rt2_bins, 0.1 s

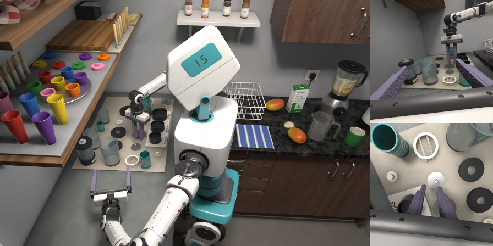R 459 -165 85, 1 9 -100, 98 -19 -1, 30. L 423 172 188, 47 -88 0, -88 -47 0, 128. Base. Camera -104 815 1105, 22 -74 -64, -96 -29 1

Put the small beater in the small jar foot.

0 132 132 122 122 130 128 196 128 128 128 128 128 128 0 128 128 128
